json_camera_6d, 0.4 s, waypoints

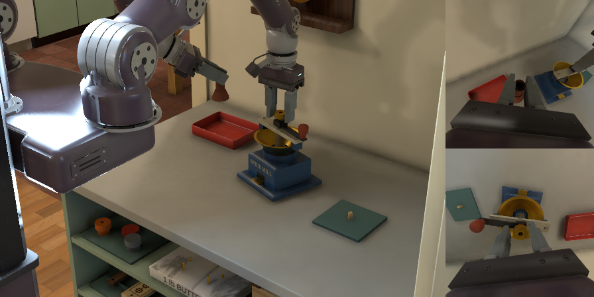R 134 -81 1721, 2 89 46, -78 -27 56, 40. L -4 -182 1869, 84 42 34, 13 45 -88, 22. Base. Camera 896, -2 -89 -46
{"right": {"position": [0.134, -0.081, 1.721], "rotation": [-0.622, 0.366, -0.692, -0.783, -0.272, 0.559], "gripper": 0.040}, "left": {"position": [-0.004, -0.182, 1.869], "rotation": [0.525, -0.785, -0.329, 0.126, 0.454, -0.882], "gripper": 0.022}, "base": [0.000, 0.000, 0.000]}

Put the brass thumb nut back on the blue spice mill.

{"right": {"position": [0.134, -0.081, 1.722], "rotation": [0.180, 0.443, -0.879, -0.983, 0.101, -0.150], "gripper": 0.040}, "left": {"position": [-0.004, -0.182, 1.869], "rotation": [0.525, -0.786, -0.327, 0.126, 0.452, -0.883], "gripper": 0.001}, "base": [0.000, 0.000, 0.000]}
